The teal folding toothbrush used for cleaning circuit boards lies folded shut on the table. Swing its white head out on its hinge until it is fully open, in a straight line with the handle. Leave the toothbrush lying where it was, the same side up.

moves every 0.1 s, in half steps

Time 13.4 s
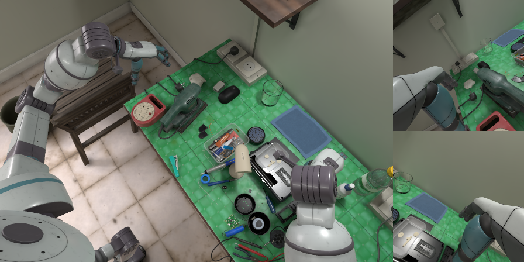C565 R573706306501600500581499559119t521486652i530630654m506630655e550698184 L441707405500600500419499441119t522514652i530370654m506370654e328720381

hold
R500496500 L500496500
R500486500e501476494 L500486500e488474502
R500470500e498456491 L500472500e480452501
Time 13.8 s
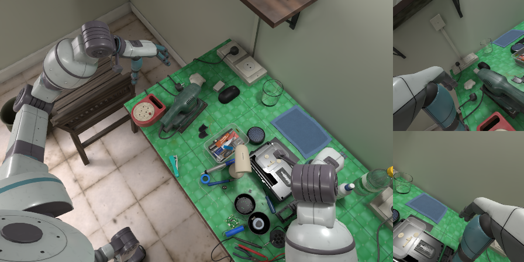C565 R573704306501600500581499559119t521486652i530630654m506630655e550696184 L441705405499600500419499441119t522514652i530370654m506370654e328718381

R499456498e497444490 L497458500e482438499
R499450498e497440493 L498452497e484436500
R500444500e498438494 L500444500502500499500e487432503
R500446500502500499500e498442497 L501448502e491438502
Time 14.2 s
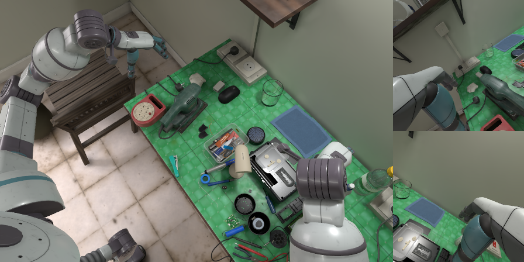C565 R573692306501600500581499559119t521486652i530630654m506630655e549683183 L441694405500600500419500441119t522514652i530370654m506370654e325704382

R500454500e496448495 L501454502e493446501
R500458500e496450495 L500458500e494450499
R500456500e496450498 L500456500e494452499
R500456500e496450498 L500456500e494452499
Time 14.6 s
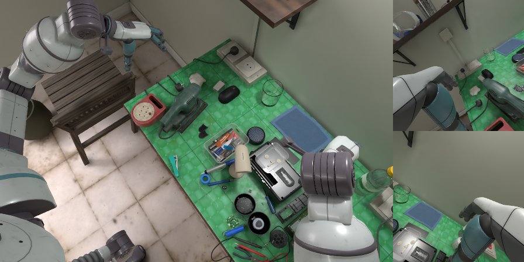C565 R573683306501600501581498558119t521486652i530630654m506630655e549672182 L441685405500600500419500441119t522514652i530370654m506370654e323692382

R500460500e496452498 L500460500e496454498
R500458500e496452498 L500456500e496452498
R500456500e496450498 L500456500e494450499
R498458501e496452498 L500458500e494452499
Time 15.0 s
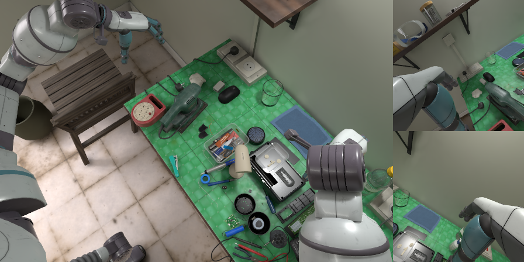C565 R572674306501600501581498559119t521486652i530630654m506630655e548661182 L441676405500600500419500441119t522514652i530370654m506370654e323682382

R500464500e495454497 L500464500e496458498
R500460500e495452497 L500460500e495454497
R502458499e495448497 L500458500e495450497
R500462500e493448495 L500462500e495450497
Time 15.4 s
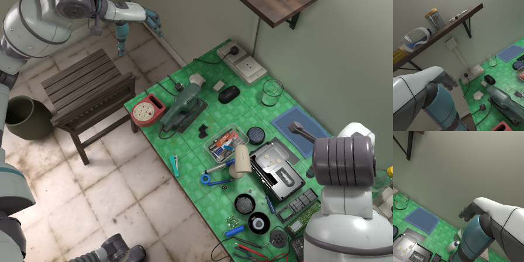C565 R573665306501600501581498558119t521486652i530630654m506630655e547651181 L441667405500600500419500441119t522514652i530370654m506370654e322672381

R500476500e492454493 L500474500e491456495
R500492500498500501500e493470495 L500490500498500501500e491468495
R501502502 Le495484497
R501504502 L503502500
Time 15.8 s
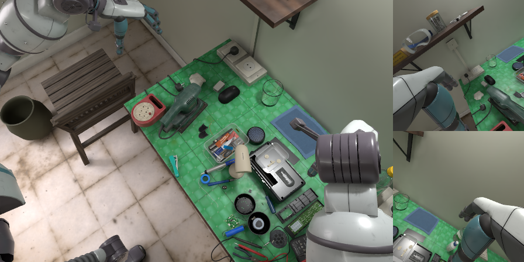C565 R573664306501600500581499558119t521486652i530630654m506630655e545644180 L441665405499600500419499441119t522514652i530370654m506370654e320665380

hold
hold
hold
hold
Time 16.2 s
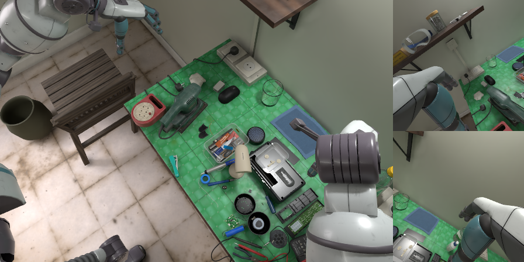C565 R573664306501600500581499558119t521486652i530630654m506630655e545644180 L441665404499600500419499441119t522514652i530370654m506370654e320665380

Li498500500m500515500
Li495500500m500547489
Li493500499m502569461
Li494500499m503558442
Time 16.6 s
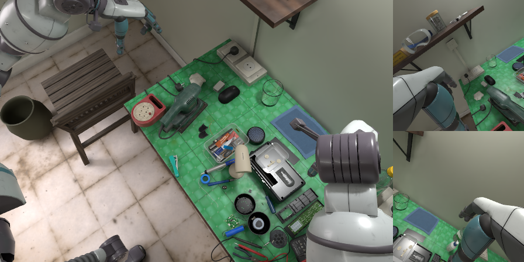C565 R573664306501600500581499558119t521486652i530630654m506630655e545644180 L441665405499600500419499441093t522514652i524371653m506430631e320665380

Lm503529451
hold
hold
Lm500501498
hold
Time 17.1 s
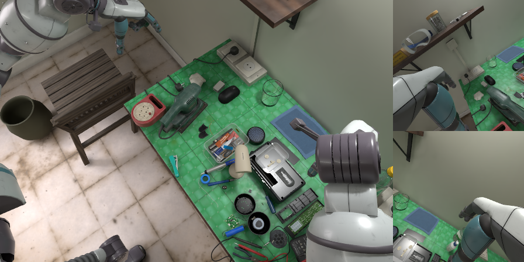C565 R573664306501600500581499558119t521486652i530630654m506630655e545644180 L441665405499600500419499441085t522514652i522371653m509446594e320665380

Ri498500500m500488500
Ri495500500m500458491
Ri493500499m501433464
Ri494500499m503440445
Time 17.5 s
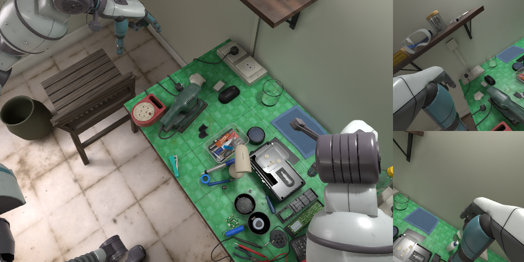C565 R573664306501600500581499558095t521486652i525629653m508574634e545644180 L441665405499600500419499441085t522514652i522371653m509446593e320665380

Rm501466453
Rm500490474
Rm501497491
Rm501500494
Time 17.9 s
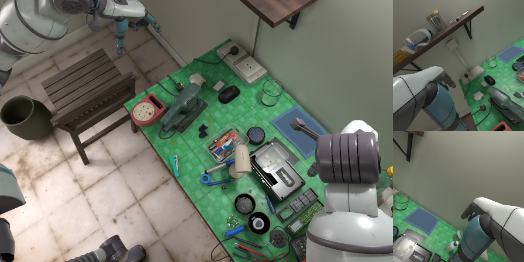C565 R573664306501600500581499558085t521486652i522629653m508554596e545644180 L441665405499600500419499441085t522514652i522371653m509446593e320665380

Rt500501500i499492502 L499500498
Rt500504501i499488502m500500498 L501504489500504500500
Rt500508501i500486501 L504508473500512500500
R500500500t500510501i500488500 L510514451502520499500
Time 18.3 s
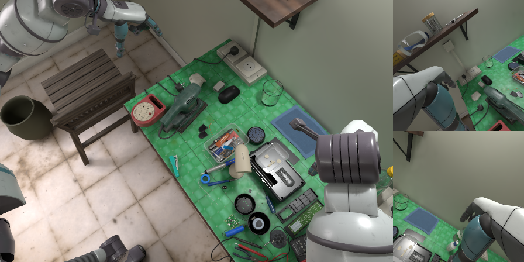C565 R573664306501600500581499558072t522492653i521616654m508554593e545644180 L442666401499600500416499446085t522514652i522371653m509446593e320665380

Rt500511500i500489500 L513520433502528499500
Rt500511500i500490500 L514522425502534499500
Rt500511500i500489500 L514522425502538499500
Rt500511500i500489500 L512522429502538499500
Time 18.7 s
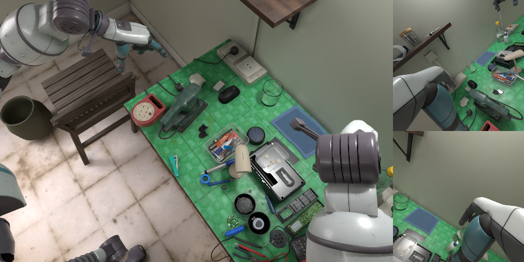C565 R573664306501600500581499558052t522506653i521602654m508554593e545644180 L445671385500600502405501469085t522514652i522371653m509446593e319668379

Rt500511500i500489500 L512522432500536500500
Rt500511500i501489500 L512520434500536500500
Rt500511500i501490500 L513520436502538499500
Rt500511500i500496500 L513522439502538499500
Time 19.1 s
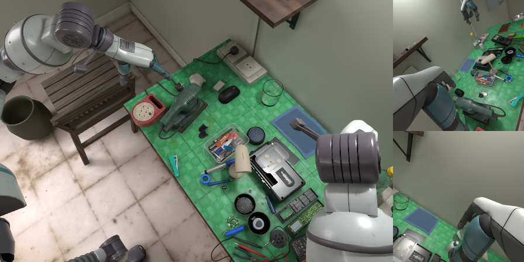C565 R573664306501600500581499558033t522519653i522590654m508554593e545644180 L448675371502600504400502496085t522514652i522371653m509446593e320672378

Rt500510500i500496500 L511524440500536500500
Rt500499500i500499500 L512526442500536500500
Rt500507499i501488498m500500498 L512526442500538500500e526536497
Rt500501500i500499500m500501500 L512528444502538499500
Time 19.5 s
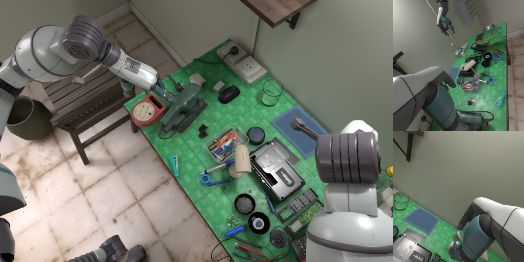C565 R573664306501600500581499558023t522525653i523583654m508554592e545644180 L450681359503600504403502523085t522514652i522371653m509446593e324678377

Rt500504500 L512528447502536499500
Rt500501500i500501501m500500501 L509530447500536500500
Rt501511498i502489498m500500498 L510534446500536500500
Rt500502500i500501500m500499500 L510538448502536499500
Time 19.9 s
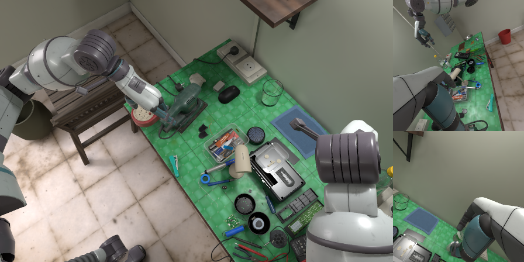C565 R573664306501600500581499558015t522532652i524580654m508554592e545645180 L452687347505600505412502548085t522514652i522371653m509446593e330684376

Rm500500501 L511538450502536499500
L510542451500536500500
L511546453500538500500
L511550456502538499500
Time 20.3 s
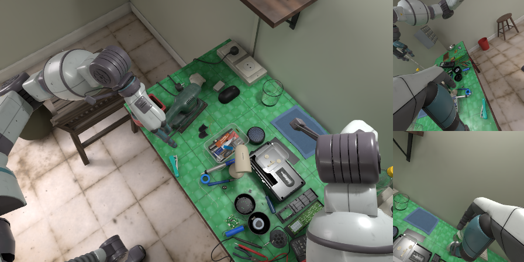C565 R573664306501600500581499558021t522529653i523587654m508554593e545645180 L455697337507600504429502570085t522514652i522371653m509446593e336691375

L510554458502536499500
L508562463503536500500
L508566465503536500500
L509574470502536499500
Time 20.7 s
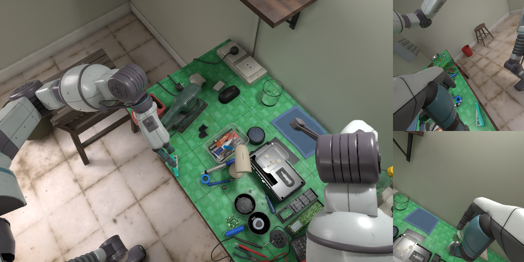C565 R573664306501600500581499558021t522529653i523587654m508554593e545645180 L457710329508600504450501587085t522514652i522371653m509446593e342698372

L510580477502536499500
L507590487501528502500
L505596493501518502500
L503590498
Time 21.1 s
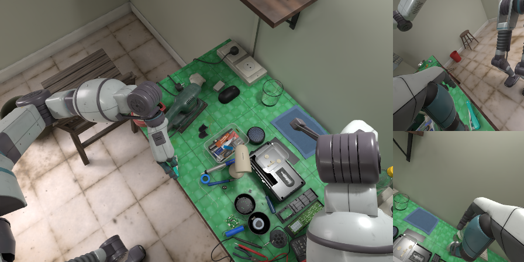C565 R573664306501600500581499558021t522529653i523587654m508554593e545645180 L458730326509600503467500594085t522514652i522371652m509446593e344705367

L503576500
L503554500
L502534499
L500514500
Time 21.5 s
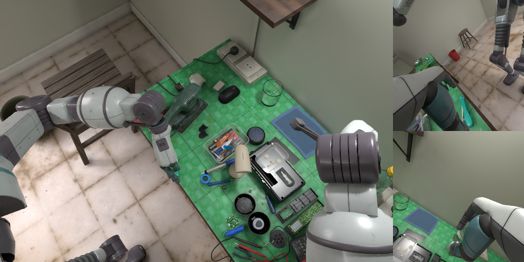C565 R573664306501600500581499558021t522529653i523587654m508554593e545645180 L459740326509600503467500594085t522514652i522371652m509446593e342709364

L500504500e498506494
hold
hold
hold
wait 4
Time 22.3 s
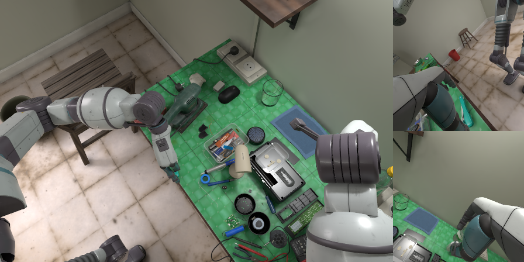C565 R573664306501600500581499558021t522529653i523587654m508554593e545645180 L459740326509600503467500594085t522514652i522371652m509446593e342709364

L502508499
L503518500
L504528499502502499500
L504532499
